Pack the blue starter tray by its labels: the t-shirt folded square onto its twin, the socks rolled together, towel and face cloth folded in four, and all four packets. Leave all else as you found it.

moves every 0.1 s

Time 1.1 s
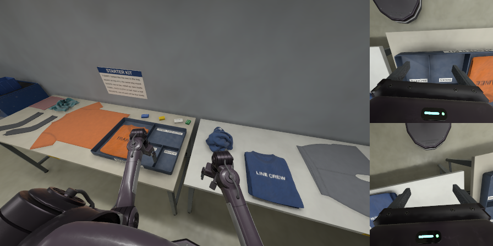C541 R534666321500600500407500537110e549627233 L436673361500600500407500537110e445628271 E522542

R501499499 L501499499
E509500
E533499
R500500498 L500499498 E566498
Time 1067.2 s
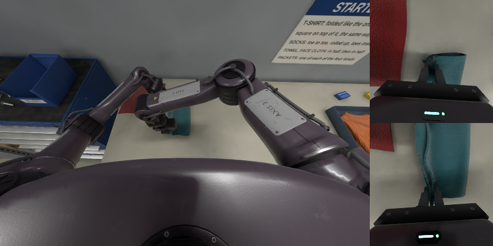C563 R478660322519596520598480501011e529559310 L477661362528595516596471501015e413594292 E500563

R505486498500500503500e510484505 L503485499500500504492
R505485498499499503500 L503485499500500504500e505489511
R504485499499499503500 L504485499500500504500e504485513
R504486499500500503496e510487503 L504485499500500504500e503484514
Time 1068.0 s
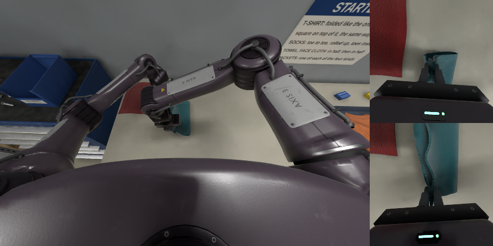C563 R480651322512597520599488502010e536548313 L479651362519597516598480502013e414586299 E500563

hold
hold
hold
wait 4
R502497499 L502496499500500501500
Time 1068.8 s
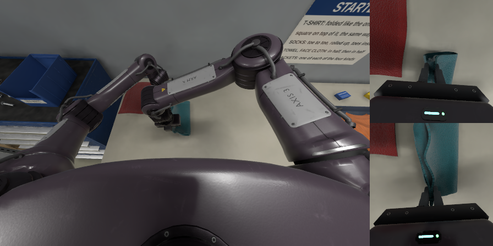C563 R480651322512597520599488502010e536548313 L479651362519597516598480502014e414586299 E500563

R504494499500499501500 L504493499500500502500e505491508
R506490499500499502500 L506490499500500503500e506485511
R508487499500500503500 L508488499500500503500e507483512
R508486499 L508486499500500503500e508482512
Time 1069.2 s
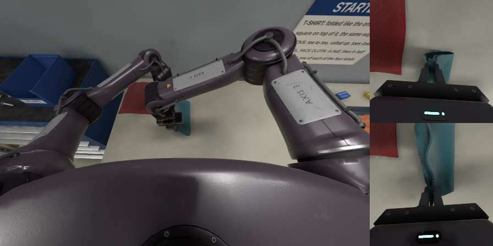C563 R483646322509598520600491502010e541545314 L481646362515598516599484502014e416581302 E500563

R508487499499500502500e512487501 L507486499500500504500e509481512
R508487499499500502500e511481500 L507486499500500504500e510481512
R508487499500500502500e512484500 L507487499499499503500e511482511
R507489499500499502500e511491500 L506489499499499502500e509485508
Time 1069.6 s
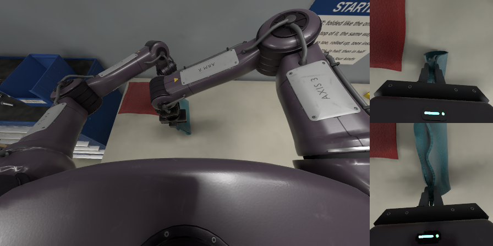C563 R486641322506598520600494503010e545539314 L484641362511598515599489503014e419573307 E500563

R505492499 L505492499500500502500e507488506
R503496498500500501500
L501498499
hold
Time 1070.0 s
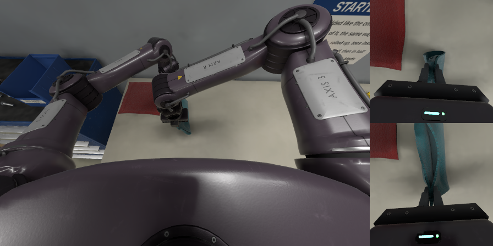C563 R487639322505598520600495503010e548537314 L485639362509598515600490502014e420570308 E500563

hold
R500500499
hold
hold
R504495498500499500500 L502495498500499501500
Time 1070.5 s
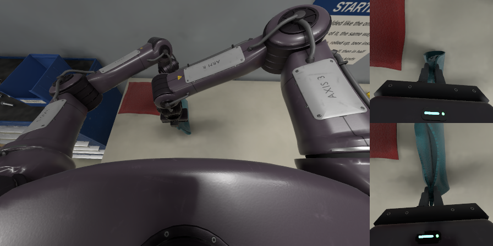C563 R487640322505598520600495503010e548537314 L485639362509598515600490502014e420570308 E500563

R508490498500498501500 L505490498500497501500e506490504
R513484498500496501500 L509484498500496501500e508480507
R517480497500495501500 L511480497500496502500e511473509
R518478497500495501500 L512477496500495503500e515471509
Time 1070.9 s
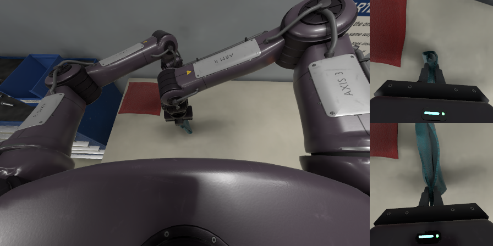C563 R491633322503598520600496508010e555533313 L488633362507599515599492507014e423562311 E500563

R518478497500495501500 L511477497500495502500e514472507
R517479497500494501500 L510479497500494502500e514473505
R518482498500493500500 L509482497500493502500e515475504
R521486499501491499500 L509485496501491501500e513482503
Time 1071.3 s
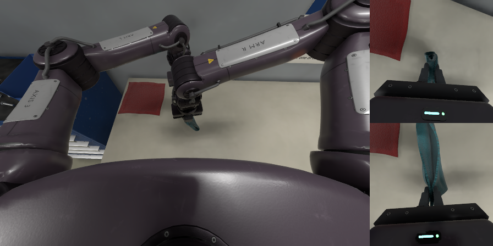C563 R499624321500598520599497517010e566527311 L492624361502599516599495516014e428549313 E500563

R523488500501488499500 L509488495501488499500e509489501
R525490501501487499500 L508490495501487498500
R526493501501487498500 L507492494501487499500
R526492501501486498500 L507492494501487499500e508488500
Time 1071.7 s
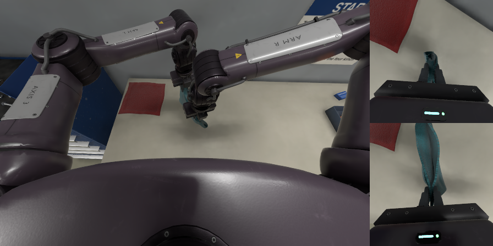C563 R510621322498598522594495534010e578524306 L496621359500598517594493534014e431547314 E500563

R526491501501486498500 L508491494501487499500e509486500
R526491500501487498500 L508490493500487499500e510489500
R525490501501487498500 L508490492500487499500e511489500
R525489502501486498500 L508490492501486499500e510488499
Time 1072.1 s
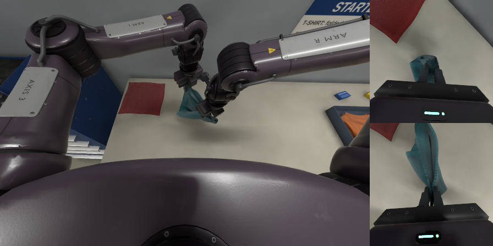C563 R521617323495597523585492552010e592522299 L499617357498598518585492552014e435541314 E500563

R524488503501486498500 L509488492501486498500e512487499
R523490503501486499500 L509489492501486498500e510487498
R523492504501486498500 L509491491501487499500e512488498
R523495504501486498500 L509495490501487499500e512490498
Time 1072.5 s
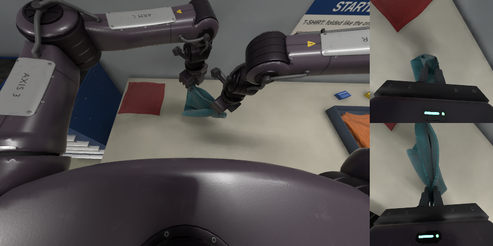C563 R532613325493597523572489569010e604522289 L504612354497598519572489569014e439534313 E500563

R523497505502487498500 L509498491501487498500e511491498
R522499505502487497500 L509499491501487497500e510491498
R521499506502486497500 L510499491502487497500e510490497
R521499507502486497500 L510499490502486497500e511491497
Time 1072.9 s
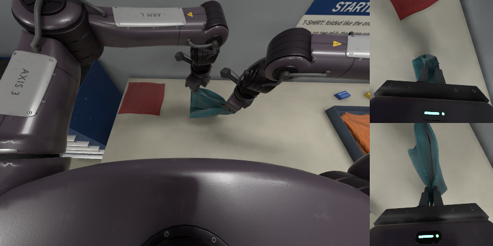C563 R542612328491597524556485581009e612525280 L508612350496598520556485581014e443530312 E500563

R521499507502486497500 L510499490501486497500e511492497
R520499507502486496500 L511499490501487497500e512493497
R519499507502487496500 L512499490502487496500e513492496
R519499507501487497500 L512499490502487497500e514491495
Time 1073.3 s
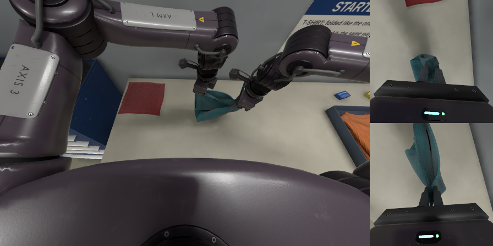C563 R551612332490596524538481590009e616528274 L514612346497597522538481591014e448526311 E500563

R518499507501486497500 L512499490501487497500e515492495
R518498507502486497500 L513499490501487497500e516493495
R518499507502487497500 L513499489501487497500e516493494
R517499508502487497500 L513499489502487497500e517492493
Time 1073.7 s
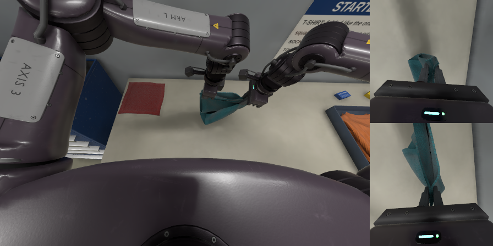C563 R560612336489596524518478596009e619531269 L520612343496597523518478596014e454522308 E500563

R516499508502487497500 L513500489502487497500e516495494
R513499506502489498500 L511499491501489497500e514499496
R508499504501492498500 L508499493501493498500
R503499502 L503499496500496499500
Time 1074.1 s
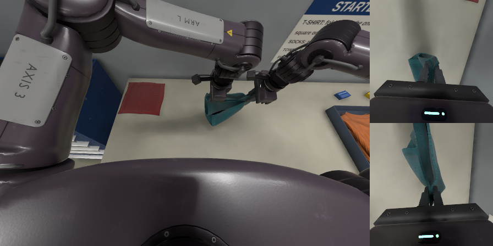C563 R565612339488596525502475597009e620533266 L525612339496597524502476597014e459520306 E500563

R500498500500498499500
hold
L499499498
hold
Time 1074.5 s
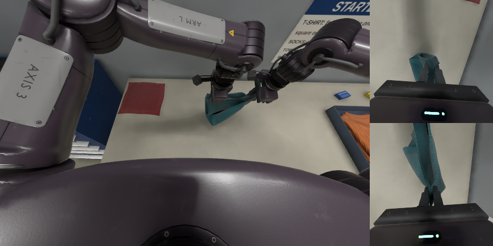C563 R566612339488596524501476597009e621532266 L525612339496597524500476597014e460521306 E500563

hold
R498499498 L498499499
L497499499
hold
